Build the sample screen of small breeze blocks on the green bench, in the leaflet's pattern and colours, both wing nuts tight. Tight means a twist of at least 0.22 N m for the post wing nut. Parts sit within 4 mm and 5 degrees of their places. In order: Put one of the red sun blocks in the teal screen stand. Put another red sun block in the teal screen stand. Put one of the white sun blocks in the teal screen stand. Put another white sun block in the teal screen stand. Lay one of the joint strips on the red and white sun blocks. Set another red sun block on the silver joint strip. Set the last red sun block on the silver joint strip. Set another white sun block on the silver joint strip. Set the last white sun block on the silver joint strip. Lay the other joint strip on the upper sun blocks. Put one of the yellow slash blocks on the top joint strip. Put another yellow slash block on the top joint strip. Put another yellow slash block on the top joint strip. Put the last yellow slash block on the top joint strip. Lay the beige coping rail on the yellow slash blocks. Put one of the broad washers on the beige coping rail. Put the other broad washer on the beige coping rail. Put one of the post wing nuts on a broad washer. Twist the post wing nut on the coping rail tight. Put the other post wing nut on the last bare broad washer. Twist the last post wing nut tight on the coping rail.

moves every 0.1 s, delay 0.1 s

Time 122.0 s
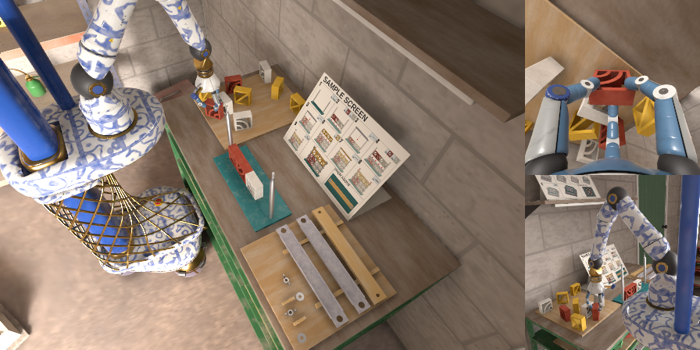C554 R449725503503600504442498581043t500471647i525514647m474516648e420589479

Rt500508497i498501500m514488494
Rt500507496i496502499m513487493
hold
hold
hold
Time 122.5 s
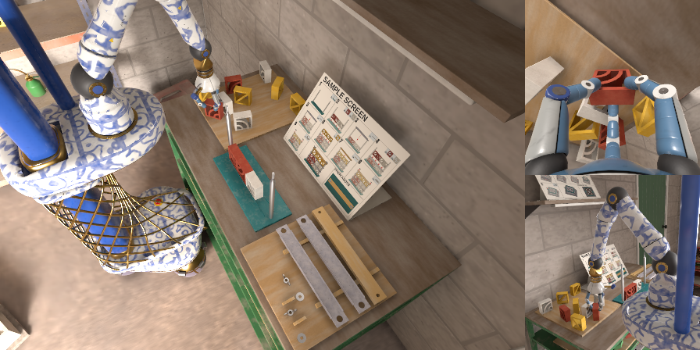C554 R449725503503600504442498581041t500472646i526513647m476515647e420589479

R500488500
R500475500
R500461500
R503451500
